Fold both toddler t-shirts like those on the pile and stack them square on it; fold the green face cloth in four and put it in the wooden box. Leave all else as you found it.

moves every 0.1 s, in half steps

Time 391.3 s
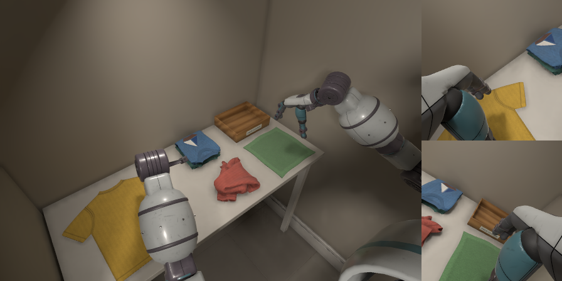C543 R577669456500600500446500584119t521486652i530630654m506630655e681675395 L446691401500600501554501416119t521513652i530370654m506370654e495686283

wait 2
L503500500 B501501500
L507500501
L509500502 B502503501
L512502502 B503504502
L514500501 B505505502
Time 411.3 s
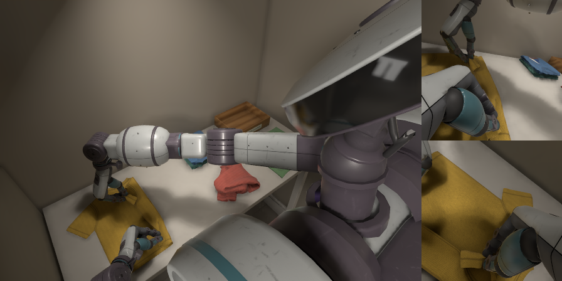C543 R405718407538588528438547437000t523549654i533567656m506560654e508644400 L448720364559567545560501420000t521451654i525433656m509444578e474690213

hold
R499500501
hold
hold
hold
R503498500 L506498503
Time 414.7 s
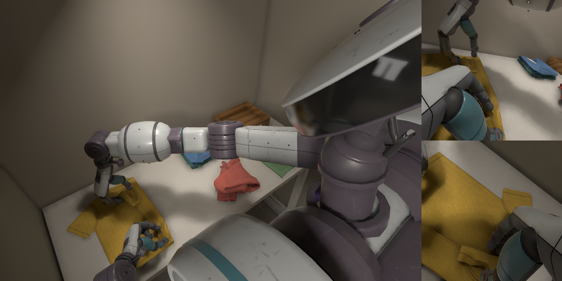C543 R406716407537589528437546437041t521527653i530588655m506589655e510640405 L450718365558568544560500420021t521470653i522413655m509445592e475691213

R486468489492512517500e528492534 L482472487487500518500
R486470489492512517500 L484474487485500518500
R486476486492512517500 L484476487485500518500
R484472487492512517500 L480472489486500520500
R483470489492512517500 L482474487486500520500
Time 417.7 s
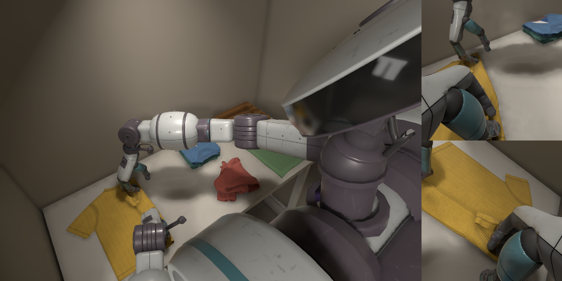C543 R421720424527594520431534436041t521527653i530588655m506589655e531645420 L454722371520597515560500420001t521458653i524426655m509446593e473697230

hold
R501502499
hold
R499500499 L499500499
R494500492 L496502493
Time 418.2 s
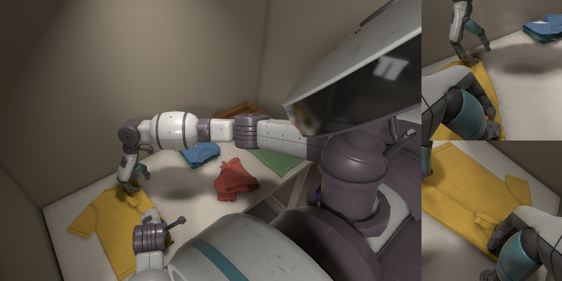C543 R421720424527594520431534436041t521527653i530588655m506589655e531645419 L453722371520597516560500420002t521458653i524426655m509446593e473697230

R489500483 L493502487
R486502477 L490502484
R486502477 L489500483
R484500476e486494494 L490500482
R484500476 L490500482
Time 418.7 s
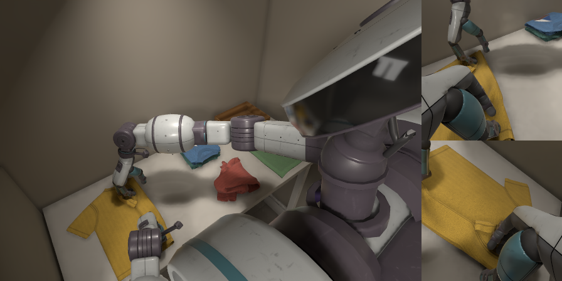C543 R417720418527594520431534436041t521527653i530588655m506589655e529645417 L451722367520597516560500420002t521458653i524426655m509446593e472695226

R483498475 L491502483
R484502473 L490502482
R484500473 L490502482
R484500473 L490500482
R484500470 L493502482
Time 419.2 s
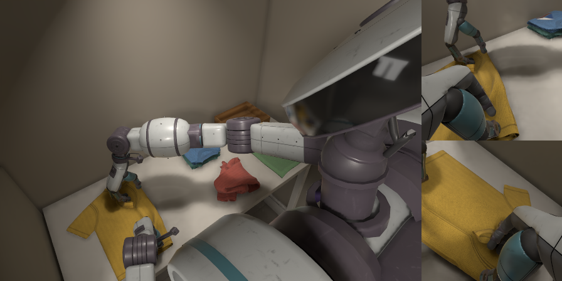C543 R413720412527594520431534436041t521527653i530588655m506589655e525645415 L449722363520597516560500420002t521458653i524426655m509446593e471693221

R484500470 L493500482
R484500470 L493500482
R483500469 L491500480
R481500468 L491502480
R481500468 L490500479
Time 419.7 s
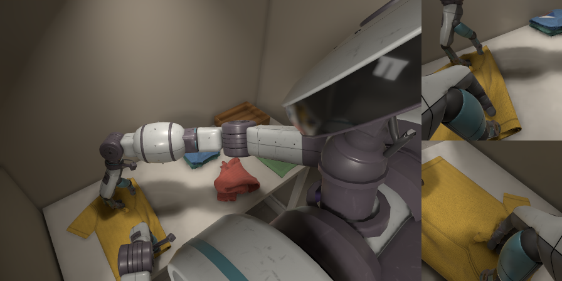C543 R409720404527594520431534436041t521527653i530588655m506589655e521646411 L447723358520597516560500420002t521458653i524426655m509446593e470690216

R480500469 L489500480
R480500469 L487500482
R477498472 L483498483
R476494473e474488486 L482492482
R473480470e472472492 L477480480
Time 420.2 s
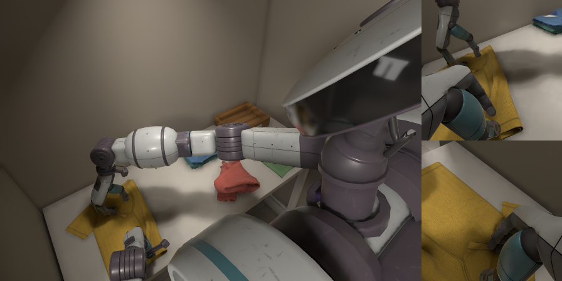C543 R403719397527594520431534436040t521527653i530588655m506588655e516645407 L443722353520597516560500420002t521458653i524426655m509446593e468687211

R472466472e470458502 L474466480
R470452470e468444507 L470452479
R473450473e469440509 L472452480
R482464485e479456507 L480466486
hold
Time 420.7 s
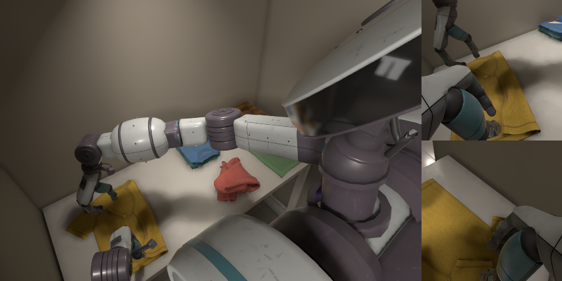C543 R397709391527594521431534436041t521527653i530588655m506589655e509632408 L437712348520597516560500420002t521458653i524426655m509446593e461682208

hold
L500498503
R499496501
hold
hold
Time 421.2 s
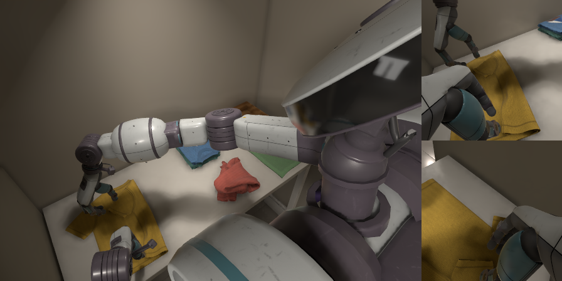C543 R397710391527594520431534436041t521527653i530588655m506589655e509633408 L437712349520597515560500420002t521458653i524426655m509446593e461682207

R499500499 L499500499
hold
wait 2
Le513510504
Le537526514
Le555538524
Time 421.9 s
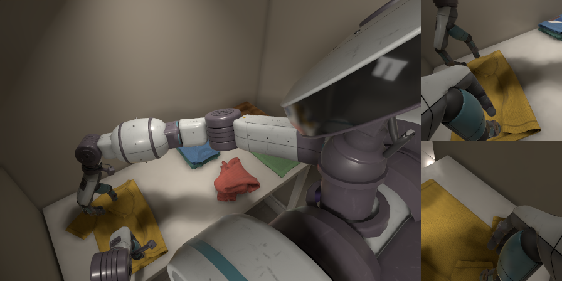C543 R397710391527594520431534436041t521527653i530588655m506589655e509633408 L437712348520597515560500420002t521458653i524426655m509446593e464684208

Le562540528
R501500499 Le562538531
Le564536535
L501502501e564536538
Le562534539
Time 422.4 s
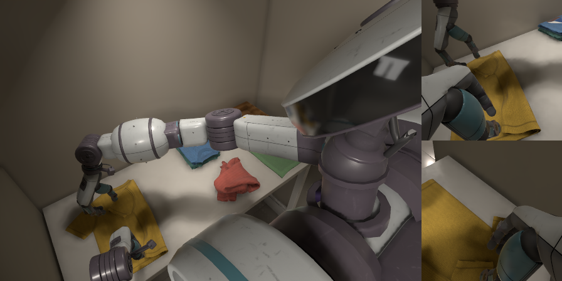C543 R397710390527594520431534436041t521527653i530588655m506589655e509633408 L437712348521597516560500420002t521458653i524426655m509446593e480693216

L501500501500500500500e550526532
Le527514518
hold
L499502499
hold
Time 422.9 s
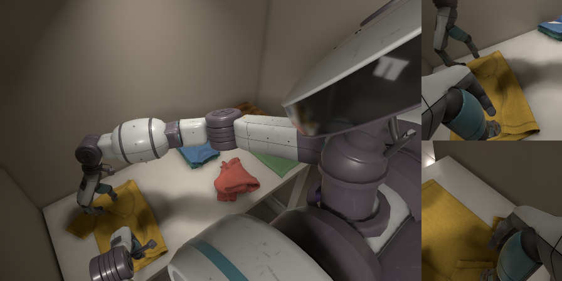C543 R397710390527594520431534436041t521527653i530588655m506589655e509633408 L437712348521597516560500420002t521458653i524426655m509446593e487696221

hold
hold
R473500490494502509500t500502500m500499500e486488492 L473500485496498507500t500503500i499497500
R443500480490506516500t500506499i500497499m500498499e476488482 L448500471492496511500t500507500i499493500
R429500475487508521500t500503500i500498500m500498500e476500473 L433500462490496516500t500510500i499490500
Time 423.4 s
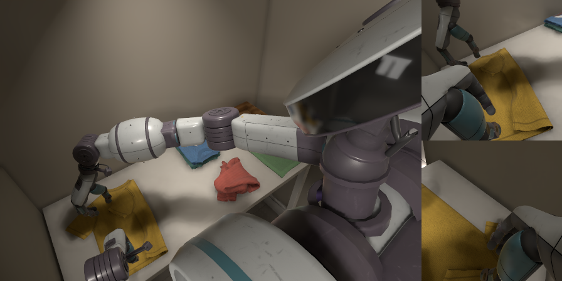C543 R390709388521596516427526436036t522531653i530587654m506587654e506631406 L430712345515598513561501421008t521462653i523421655m509446593e484695219

R436506473485508521500t500503500m500499500e484516473 L439506465489496514500t500509500i499491500
R445504479486508523500t500506499i500496500m500498500e493514482 L446504469490494516500
R452502483486510523500t500499500i500499500m500499500e496508490 L455504475490494516500
R462508485486510523500t500498500m500499500e506516497 L465506479489494517500
R467510485486508523500e513524499 L470506485490496516500
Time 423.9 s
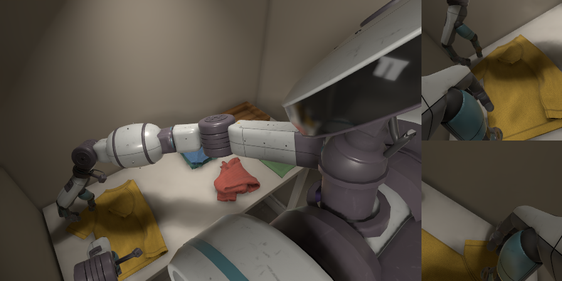C543 R377711382504600502420504440033t522532653i530585655m506586655e504634402 L417714337502600504565502424019t521469653i523414655m509446593e480693216

R474514486490506516500 L479510487493498510500
R480520486 L483514489
R480524486 L486518489
R483532486 L487522490
R489540492 L490528493
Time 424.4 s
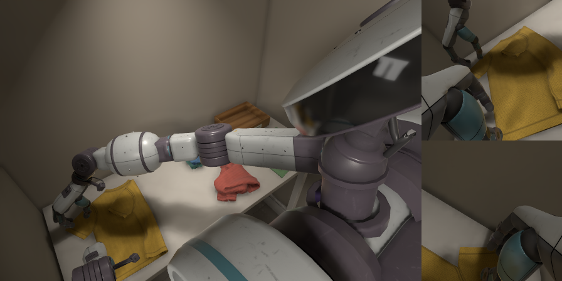C543 R371717379499600499419499442034t522531653i530585655m506586655e501638396 L413718335499600502565502424019t521470653i523414655m509446593e479692214

R493538496 L494526497
R497524500 L497518500
L500508500
R500500500
hold
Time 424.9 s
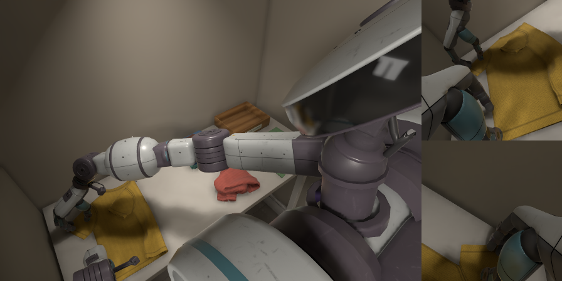C543 R371721378499600499419499442034t522531653i530585655m506586655e499639391 L413721334499600502565502424019t521470653i523414655m509446593e480692214

hold
R499508499 L501506501500502500500
R497516500 L501514501500504500500
R497520497 L503518500500506500500
R497516497 L503516500500508500500
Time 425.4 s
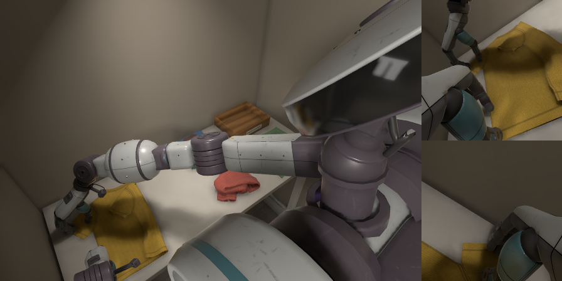C543 R370724378499600499419498442034t521531653i530585655m506586655e498640389 L413724335499600502563502422019t521470653i523414655m509446593e480692213

R497510497 L501510501
hold
Lt501501500
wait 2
R501506504t500503500i500497500m500496500 L497504503t501497500i500504500
R503506506t500505500i500495500m500495500 L497504506t501496500i501505500
